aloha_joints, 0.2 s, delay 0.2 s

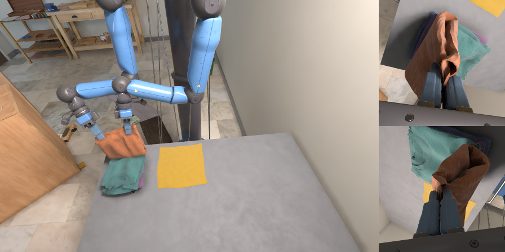R joints 9 -1 114 31 -107 -139, 444 -163 1034, 13 48 -87, -60 -66 -46, 6. L joints -56 4 110 -18 -105 8, 359 -77 1023, 32 5 -95, 63 74 25, 10. Torso joints 833. Base. Camera 712 468 1643, -59 -34 -73, -44 90 -6
[-0.972, 0.068, 1.923, -0.308, -1.828, 0.138, 0.10, 0.162, -0.012, 1.996, 0.546, -1.873, -2.427, 0.07, 0.833, 0.000, 0.000, 0.000]

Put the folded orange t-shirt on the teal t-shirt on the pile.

[-0.876, 0.050, 1.922, -0.205, -1.769, 0.034, 0.06, 0.097, 0.028, 1.943, 0.467, -1.863, -2.323, 0.07, 0.833, 0.000, 0.000, 0.000]
